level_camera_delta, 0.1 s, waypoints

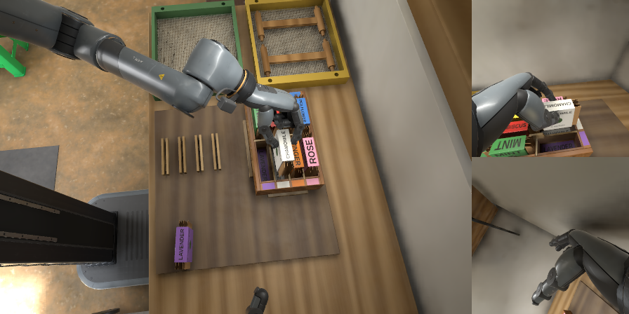R 68 386 -82, 68 -1 74, 71 26 -65, 96, tips 17 -13 122, 29 106 124, 6 107 125, -18 107 121. L 101 564 242, 23 82 -52, -95 8 -29, 11, tips 17 -27 123, 25 -66 125, 6 -44 68, -13 -42 60. Camera 722, 0 94 34, 100 0 0

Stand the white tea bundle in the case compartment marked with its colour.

R500500500 L500500501500500500489t501496499i500504499m500500501r500501501
